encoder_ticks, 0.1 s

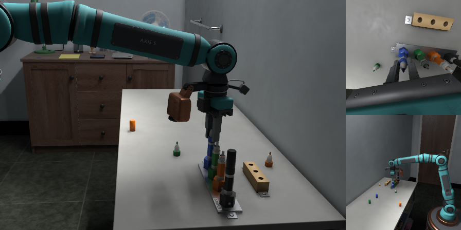R joints 5 12 90 0 77 166, 778 -59 109, 0 -1 -100, 17 -99 1, 22. Camera 379 -904 478, 30 90 -32, 95 -30 3
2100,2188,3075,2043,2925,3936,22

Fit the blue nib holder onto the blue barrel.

2101,2188,3077,2043,2924,3947,15
